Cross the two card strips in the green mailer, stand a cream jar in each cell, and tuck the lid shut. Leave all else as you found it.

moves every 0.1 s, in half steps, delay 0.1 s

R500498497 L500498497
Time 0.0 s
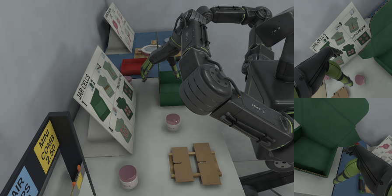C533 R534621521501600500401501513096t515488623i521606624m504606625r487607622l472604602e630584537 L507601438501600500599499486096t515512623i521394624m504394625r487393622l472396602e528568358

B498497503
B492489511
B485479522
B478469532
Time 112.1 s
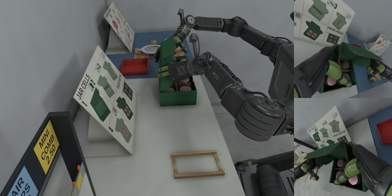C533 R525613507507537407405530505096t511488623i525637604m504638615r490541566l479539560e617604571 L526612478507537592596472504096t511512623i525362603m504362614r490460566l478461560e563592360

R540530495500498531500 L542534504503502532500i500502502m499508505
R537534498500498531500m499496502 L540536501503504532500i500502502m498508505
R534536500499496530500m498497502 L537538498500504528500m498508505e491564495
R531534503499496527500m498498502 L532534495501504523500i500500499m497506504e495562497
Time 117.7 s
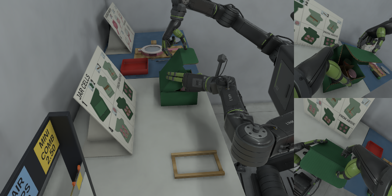C533 R528605500543589483410542495058t515510625i524583626m507583625r490540566l478539560e592580543 L538624477497538593600509500096t511512623i526363604m507360614r490460566l478461560e561610357

R520508458514500504500 Lm491513507
R525510480507502512500 Lm494507503
R522512495501502514500 Lm497500500
R516508500499500511500 Lm503493496
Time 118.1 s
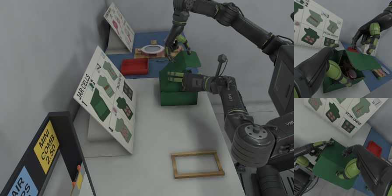C533 R531607491543590493410543501058t515510625i524583626m507583625r490540566l478539560e591576538 L538624477497538593600510500096t511512623i526363604m499370620r490460566l478461560e561610357

Lm508490494
Lm510489492
Lm511491493
Lm504499499
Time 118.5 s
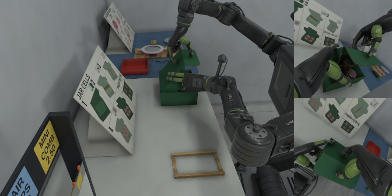C533 R533609491539592493408539501058t515510625i524583626m507583625r490540566l478539560e593577541 L538625477497538593600509500096t511512623i526363604m506360613r490460566l478461560e561610357

R504498502501500502500 Lm497504504
R509500505501500504500 Lm493507505
R515506509501500507500 Lm494505504
R519510510499500511500 L502498499m495504502
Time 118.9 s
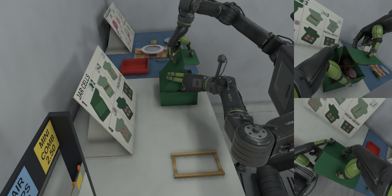C533 R533609491537592493407538501059t515510625i524583626m507584625r490540566l478539560e594577542 L538625477497538593600508500096t511512623i526363604m507360614r490460566l478461560e561610357

R522514508500500516500 L501496489m497503502
R524516504500500518500m499498500 L501492476m499501500
R523516499500500518500 L497486456m501500500
R518514500501500517500m499497500 L493480438e537482438
